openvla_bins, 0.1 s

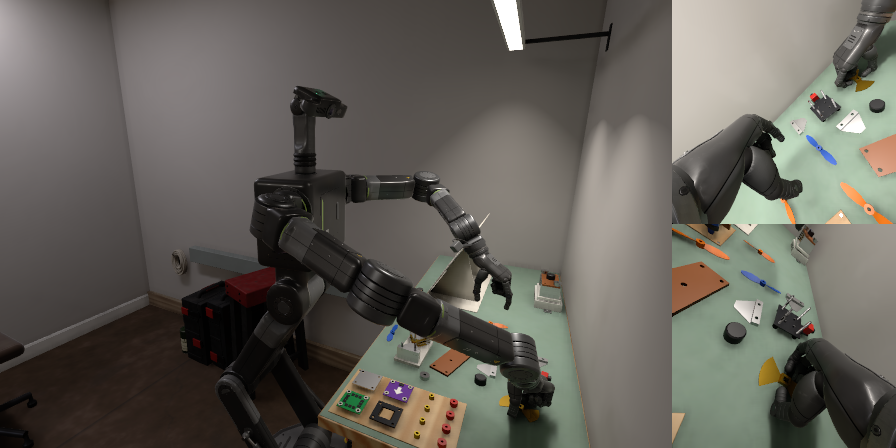R 416 423 820, 0 97 25, 74 -17 65, 13, tips 17 27 106, 18 67 107, 6 43 75, -10 40 66, -21 39 59. L 451 222 1041, 0 97 26, -77 -16 62, 44, tips 15 -6 124, 15 -87 126, 6 -44 74, -10 -40 66, -21 -39 59. Base. Camera 1463, 0 -97 -25

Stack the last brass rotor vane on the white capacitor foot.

128 128 128 128 128 128 31 128 130 128 128 127 128 128 128 128 128 128 128 128 128 128 128 128 128 128 128 128 115 128 128 128 128 128 128 128 128 128 128 128 128 128 128 128 128 128 128
